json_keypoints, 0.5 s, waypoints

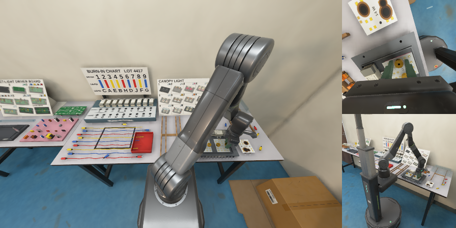R 291 -359 60, 0 0 -100, -96 29 0, 31. Base. Head 0 45. Camera -88 -2 709, 71 0 -71, 0 -100 0
{"arm": {"points": [290.8, -359.3, 179.9, 315.6, -366.7, 60.0, 266.5, -351.9, 59.9]}, "base": [0.0, 0.0, 0.000], "head": [-0.001, 0.784]}

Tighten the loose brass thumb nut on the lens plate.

{"arm": {"points": [290.9, -360.4, 179.6, 307.5, -358.3, 59.6, 274.2, -361.4, 59.6]}, "base": [0.0, 0.2, 0.000]}
